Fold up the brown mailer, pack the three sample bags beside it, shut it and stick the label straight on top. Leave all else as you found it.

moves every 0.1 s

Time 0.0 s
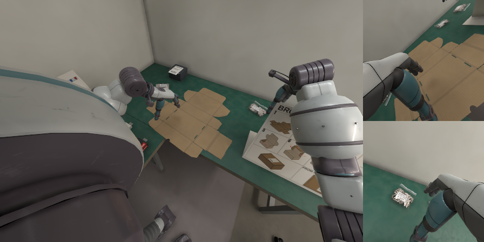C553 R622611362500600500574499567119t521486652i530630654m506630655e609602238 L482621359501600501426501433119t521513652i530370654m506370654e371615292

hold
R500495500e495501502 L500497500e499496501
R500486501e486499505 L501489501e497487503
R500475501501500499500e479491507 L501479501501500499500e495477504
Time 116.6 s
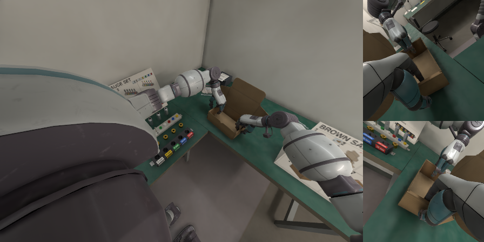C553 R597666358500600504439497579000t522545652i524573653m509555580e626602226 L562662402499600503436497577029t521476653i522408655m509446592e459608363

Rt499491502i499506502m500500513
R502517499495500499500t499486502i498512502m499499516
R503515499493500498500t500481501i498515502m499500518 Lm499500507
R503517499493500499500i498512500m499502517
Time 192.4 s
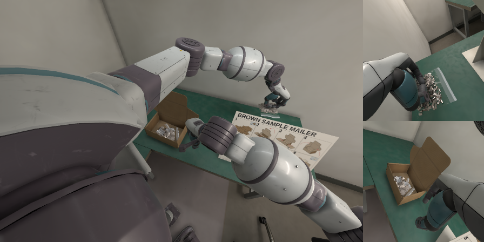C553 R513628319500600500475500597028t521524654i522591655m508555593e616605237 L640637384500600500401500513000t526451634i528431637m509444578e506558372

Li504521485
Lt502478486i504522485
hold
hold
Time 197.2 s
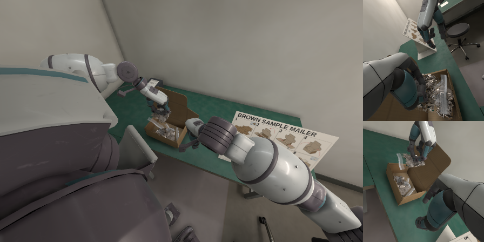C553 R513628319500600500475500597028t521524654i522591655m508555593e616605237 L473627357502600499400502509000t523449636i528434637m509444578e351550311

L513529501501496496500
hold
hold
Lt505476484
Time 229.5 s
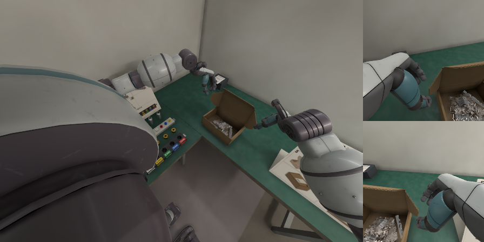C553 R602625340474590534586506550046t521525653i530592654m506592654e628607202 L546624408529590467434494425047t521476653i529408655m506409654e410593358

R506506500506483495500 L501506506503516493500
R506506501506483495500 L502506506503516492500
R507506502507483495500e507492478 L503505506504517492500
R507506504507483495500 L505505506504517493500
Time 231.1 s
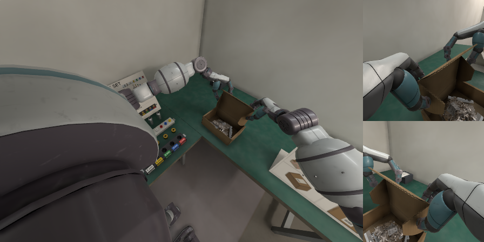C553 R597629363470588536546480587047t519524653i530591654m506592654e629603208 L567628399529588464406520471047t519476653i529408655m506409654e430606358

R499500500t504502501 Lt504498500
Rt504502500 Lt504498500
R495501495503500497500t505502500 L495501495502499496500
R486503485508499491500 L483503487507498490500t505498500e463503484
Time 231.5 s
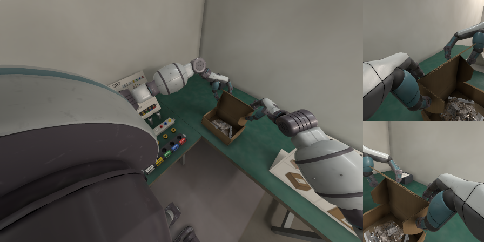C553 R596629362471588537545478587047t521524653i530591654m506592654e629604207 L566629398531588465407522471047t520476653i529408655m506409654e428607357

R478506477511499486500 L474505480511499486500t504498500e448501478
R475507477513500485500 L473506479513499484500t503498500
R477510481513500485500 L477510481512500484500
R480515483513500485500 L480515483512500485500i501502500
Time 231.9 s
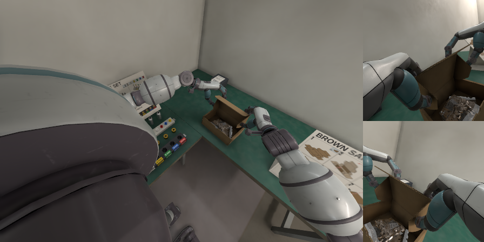C553 R588632353491584554536452580046t523525653i530592654m506592654e623616196 L557632390552584483415548477047t523475653i529407655m506408654e409610346

R483517483513500485500t501501500 L481517486512500485500t501499500
R484519482513501485500i499499501e465537469 L480519487512500485500i501503499
R487519483512501485500t500501500e464533470 L480519490511500486500i500504499
R490518485510500487500 L482518494509500488500t500499500
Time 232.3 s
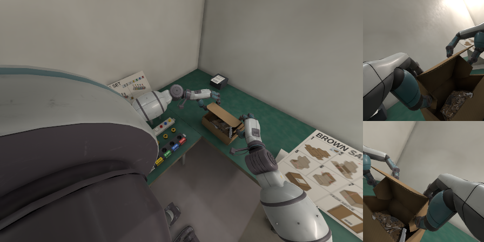C553 R582639347507573568524433570046t523525653i529592655m506592654e609630183 L549638386568573497427567487047t523475653i530406654m506408654e402624325

R495512490507500492500t499501500i500499500 L483508506507500491500t500504500i500501500m500496500
L483496520t500506500i500499500m500495500
R500501500 L484484526499498502500t500507500
Ri501499499 L487481520496494508500t499503500i500498500
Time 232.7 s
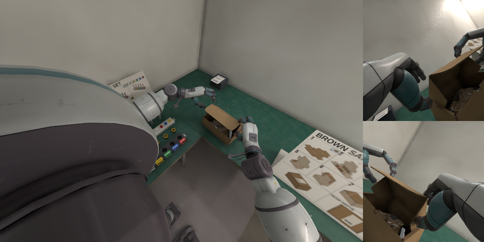C553 R582641345511570571521429567046t522526653i529592655m506592654e603635178 L543636393570571500430570487055t522481653i530405654m506404654e403629319

R500501500i501498499 L490483509495491512500i500498500
Rt500499500 L494484500494490512500
L497487495494490512500
L499489493495490512500e484461523
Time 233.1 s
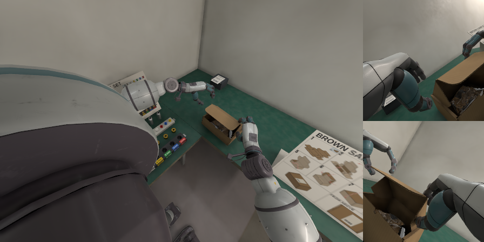C553 R582641345511570571521429567046t521525653i530592655m506592654e603635178 L540630394556583503421555472056t522481653i530404654m506404654e389606333

L500488494495490511500e498489508
L500488494494489512500e506505502
Ri499497499 L499485495494489513500
L499487494494488514500
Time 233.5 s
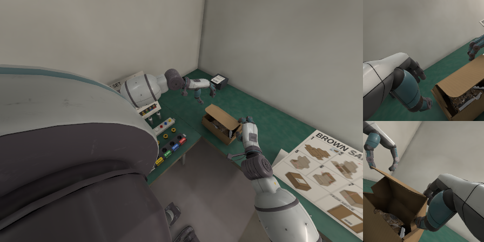C553 R582641345511570571521429567047t521525653i530592654m506592654e603635178 L539625391541591502419537455056t522481653i530404654m506403654e390604336

Rt500500499 L501487494494488514500
Ri500497500 L503488491494488514500
L505488488495489514500
Rt501502500i500499500 L513491479498491514500
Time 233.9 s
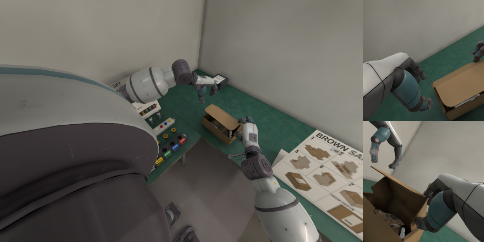C553 R582641345511570571521429567047t521525653i530592654m506592654e603635178 L540621386522598500423517439056t522481653i530404654m506403654e398604343

Rt501505500i500498500m500498500 L523495469501493513500
Rt501509499i500496499m500497499 L531500461504496510500
L535502458506499507500
Rt501505500i500496500m500498500 L525502470505500504500
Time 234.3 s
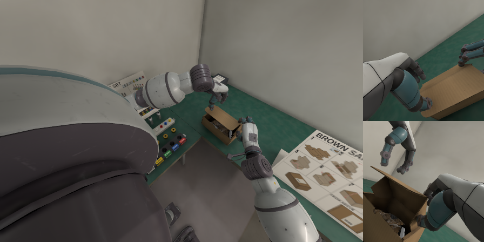C553 R582641345511570571521429567039t521531652i530591654m506589653e602635178 L552621371509599506425511435056t522481653i530404654m506403654e417611349

Rt500501500i500497500 L511501487
Rt500498501i500498501m500500501 L501500498500501501500
Rt500499500i500498500
Rt501498501 L499500501
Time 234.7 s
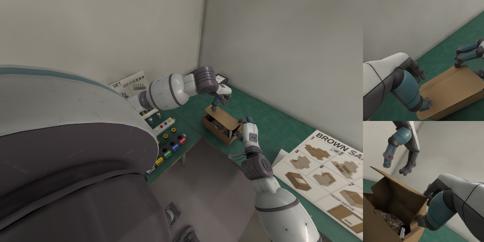C553 R582641345511570571521429567039t521530653i529591655m506589654e603635178 L553621370508599507424511436056t522481653i530404654m506403654e422612350

hold
hold
Rt501499500i500499500 L500516500502500497500
L500531501505500494500
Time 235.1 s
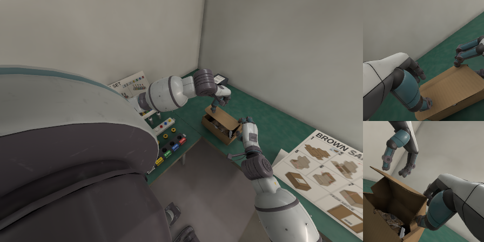C553 R582641345511570571521429567040t521529653i529591655m506589654e603635178 L553625370510599509424513436056t522481653i530404654m506403654e420613349

L503537502505500493500
L508532506505500493500
L515529512504500495500
R502499499t501498500m500502500 L518526515
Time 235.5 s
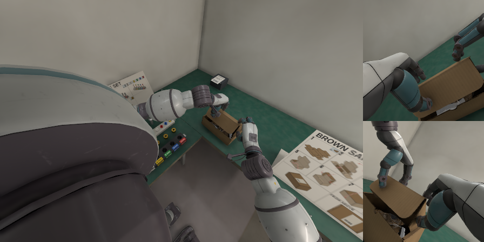C553 R582641345511570571521429567041t521528653i529590655m506589654e603635178 L558638374518597515426523437058t521482653i530404654m506403654e417619341

R512492491t501496500i500501500 L511522509500500501500
R522485483499500500500t500497500 L500519501498500502500t500497500
R522482479494499501500t500495500i500504500m500504500 L492515493502500497500t500496500
R516483479488498502500t500493500i500507500m500507500 L488514489506500493500t500498500i500497500m500498500
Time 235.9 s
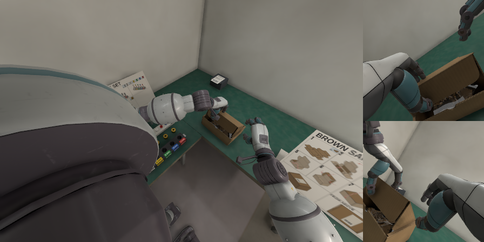C553 R589635338510573567521433571049t521523653i529593655m506592655e610628173 L558644374519597516426525438062t521483653i530401655m506400655e416622339

R509487483483498502500t500492500i500508500m500508500e548451504 L487516487m500499500
R503490486481498502500e543452512 L489515487499500501500t500498500i499500500
R501492488480498502500e537456516 L491515489494500507500m500504500
R501493489480498503500t500499500e531459518 L492515491490500511500t500497500m500502500
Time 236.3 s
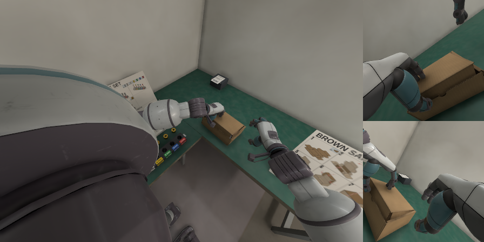C553 R591632331507588546520453586062t521517653i530599655m506599655e628609176 L553650369517598514425522437063t521482653i529400655m506397655e411623334

R501492489480498503500e527461519 L492515493491500511500t500501500i500501500m500505500
R501491488481497503500e523464520 L493515495493500508500
R500493488480497503500e519468521 L494514496496500505500m500509499
R500493489480498502500e516471523 L496506498497500503500i501501500m500510499
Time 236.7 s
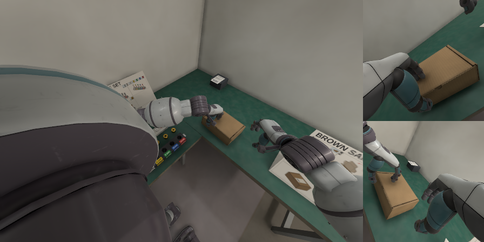C553 R591630325502598521519479596062t521516653i530599655m506599655e637595184 L551653367509599508424512436065t521482653i529398655m506396654e413622337

R500491491481498502500e513472525 L498488499t500501500i501503500m500512499
R501493491482498502500 L499468505498500502500t500499500i500502500m500503500
R501494495488498502500 L503462522501499499500t500495500i500504500m500500501
R500497498 L504474538503499496500t500492500i500506500m500501501
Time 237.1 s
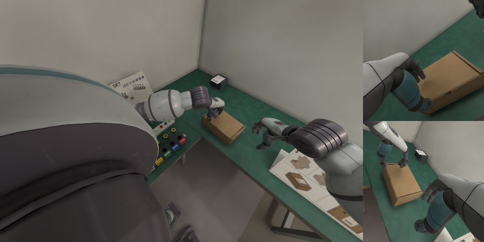C553 R591627320500600501516499599062t521516653i530599655m506599655e641586191 L551642372509599508425512435058t521480653i530402655m506402655e414618341

L504490548505499494500t500489500i500509500m500506500
L504497553506499493500t500489500i500511500m500509500
L505501554506499493500t500492500i500511500m500511500e499494505
L505502555506499493500t500497500i500505500m500505500
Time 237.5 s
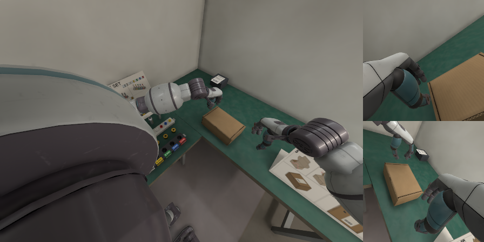C553 R591627320500600500516500599062t521516653i530599655m506599655e641586192 L553640394518597516427524436034t521469653i530415655m506413655e414615344

L505501555506498493500t500498500i500504500m500505500
L505501554507498493500t500498499m500501499
L505501553507498493500t501492498i500506499m500503499
L505502553507499492500t500501500i500501500m500501500
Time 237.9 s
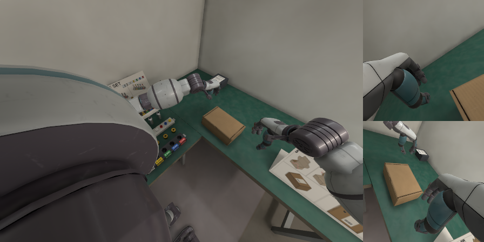C553 R591627320500600500516500599062t521516653i530599655m506599655e641586192 L556640417526593524431535437026t522464652i530419654m506416654e416614346

L505501554507499492500t500497499i500503499m500502500
L505502554507499493500t499503501i500497500
L506502554507498493500m500501500
L506503554507498493500
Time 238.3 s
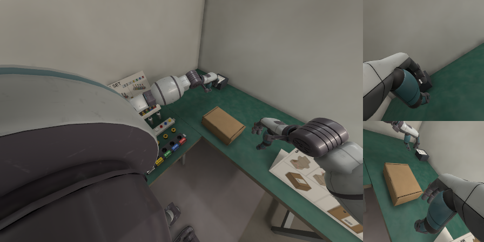C553 R591627320500600500516500599062t521516653i530599655m506599655e641586192 L558640438534589531436546439028t521466653i530418654m506417654e423615349

L506502553507498493500
L505501554507499493500
L505502554507499493500
L504502551507498494500
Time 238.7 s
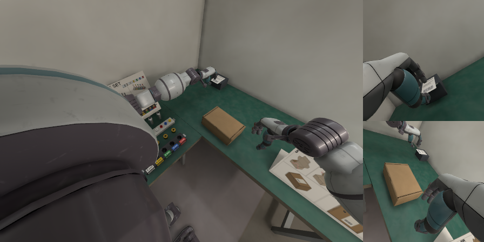C553 R591627320500600500516500599062t521516653i530599655m506599655e641586192 L560641464542581541442558443030t521467653i530417654m506417654e432612354

L503501532505499496500
hold
hold
hold
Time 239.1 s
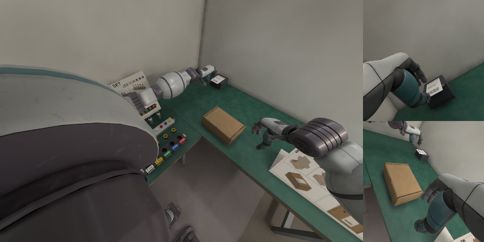C553 R591627320500600500516500599062t521516653i530599655m506599655e641586192 L560641469544579543444561444030t521467653i530417654m506417654e436610357

hold
hold
L501501500
L501501500
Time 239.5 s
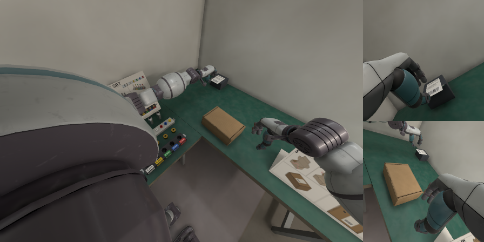C553 R591627320500600500516500599062t521516653i530599655m506599655e641586192 L561641469544579543444561444030t521467653i530417654m506417654e436611356

hold
hold
L505520504504501495500
L510539510508501491500
L517541516507501493500
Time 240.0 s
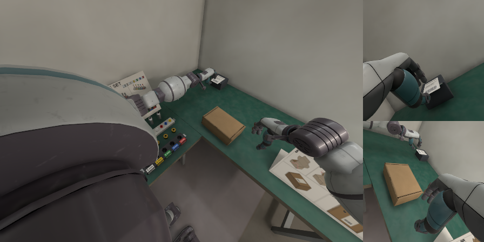C553 R591627320500600500516500599062t521516653i530599655m506599655e641586192 L563649471549574547447568448030t521467653i530416654m506417654e441614355

L523521522
L521507521
L515505514
L507502507
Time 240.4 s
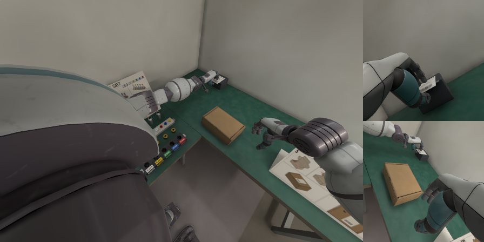C553 R591627320500600500516500599062t521516653i530599655m506599655e641586192 L571655479551571549449571451030t521467653i530416654m506417654e454609360

hold
hold
Lt500498500m500501500
Lt500495500i500503500m500504500
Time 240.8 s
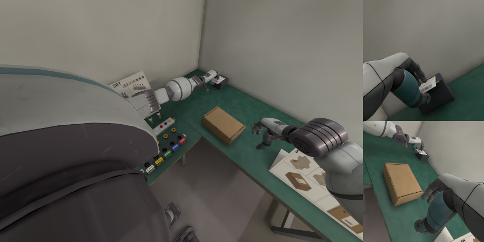C553 R591627320500600500516500599062t521516653i530599655m506599655e641586192 L572654480551571549449571451029t521467653i530416654m506417654e455609361

hold
Lt500496500i500503500m500504500
Lt500496500i500504500m500504500
Lt500496500m500504500
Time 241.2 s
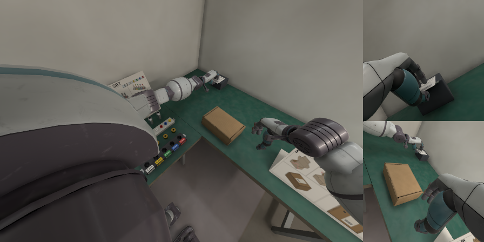C553 R591627320500600500516500599062t521516653i530599655m506599655e641586192 L572654480551571549449571451020t521461653i530420654m506422654e455609361

Lt500496500i500504500m500505500
Lt500496500i500504500m500505500
Lt500496500m500505500
Lt500496500i500504500m500505500
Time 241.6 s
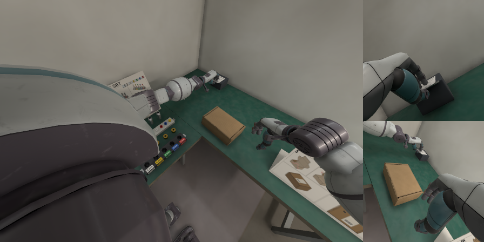C553 R591627320500600500516500599062t521516653i530599655m506599655e641586192 L572655480551571549449571451009t522457653i530425654m506428654e455609361

Lt500496500i500504500m500505500
Lt500496500i500504500m500505500
Lt500501500i500504500m500500499
Li500504500m500499499
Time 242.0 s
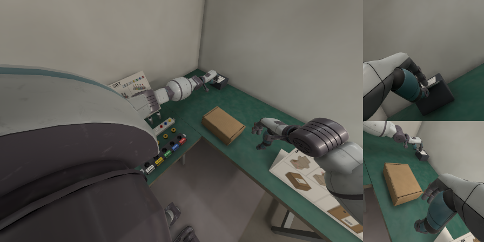C553 R591627320500600500516500599062t521516653i530599655m506599655e641586192 L572654480551571549449571451003t522454654i530429654m506431655e455609361

Li500504500
Lt500498499i500499500
Lt501485495i500507497m500504498
Lt503472489i499515493m501509496
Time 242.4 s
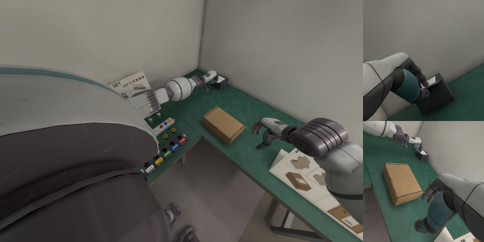C553 R591627320500600500516500599062t521516653i530599655m506599655e641586192 L572654480551571549449571451004t522455653i530431655m506430654e455609361

Lt504466485i499522490m501512495
Lt504470487i499523490
Lt504472487i499523489m501513494
hold
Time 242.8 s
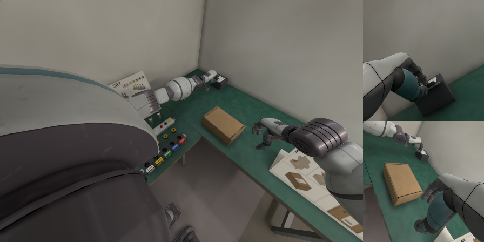C553 R591627320500600500516500599062t521516653i530599655m506599655e641586192 L572654480551570549450571451000t522448651i530432654m506431654e455609361

Lt503474488
hold
Lm500512494
hold
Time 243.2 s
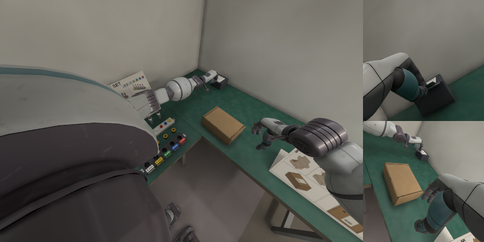C553 R591627320500600500516500599062t521516653i530599655m506599655e641586192 L572654480551570550450571451000t521448651i525432653m507432654e455609361

L498503499500500500500
L495496496502500498500
L491488491504500495500
L487481488506500493500
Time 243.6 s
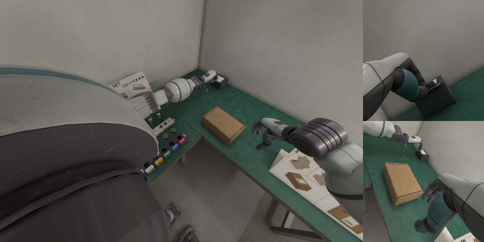C553 R591627320500600500516500599062t521516653i530599655m506599655e641586191 L570651478554567552452574454000t521448651i525433653m506434653e452612358

L487478488506500493500
L490478490506500494500
L492479492505500495500
L494479494504500496500
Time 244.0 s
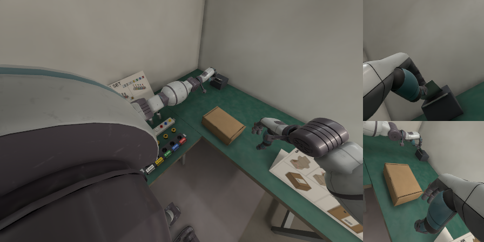C553 R591627320500600501516500599062t521516653i530599655m506599655e641586192 L566642474559557557459582460000t521448651i525433653m506434653e446618352

L495477495503500497500
L496476496502500497500
L497478498
L499486499501500499500
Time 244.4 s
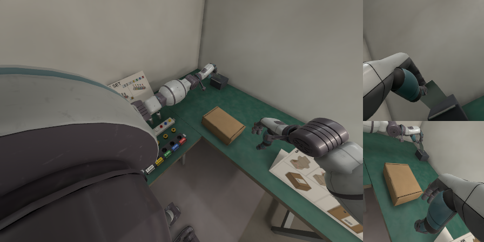C553 R591627320500600500516500599062t521516653i530599655m506599655e641586192 L564632473561554559462584463000t521448651i525433653m506434653e442619351

L500495500
hold
Lt503473488i504522490m500509495
hold
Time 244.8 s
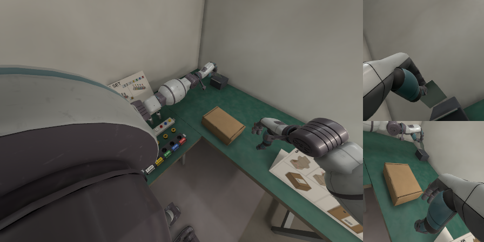C553 R591627320500600500516500599062t521516653i530599655m506599655e641586192 L564630473561553559462585463000t521448651i525433653m506434653e442619350

hold
L499500499
hold
L499500500
